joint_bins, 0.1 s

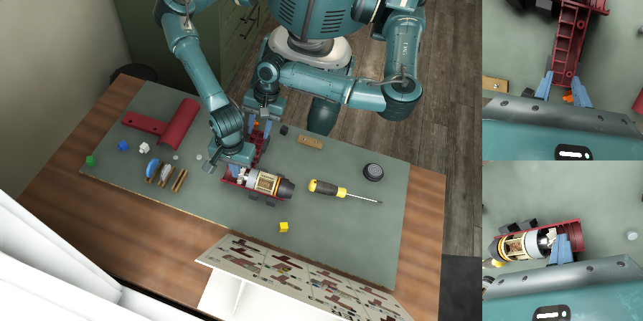R joints 100 14 -117 71 -67 64 50, 543 -51 51, 1 14 -99, 0 -99 -14, 0. L joints 86 10 -95 105 -108 86 -83, 393 -39 57, 22 0 -97, 1 -100 0, 36. Torso joints 345. Base. Camera 973 98 839, -51 -16 -85, -35 93 3

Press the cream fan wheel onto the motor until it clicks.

129 132 128 131 128 128 127 0 128 128 128 128 128 128 128 84 128 128 128 128
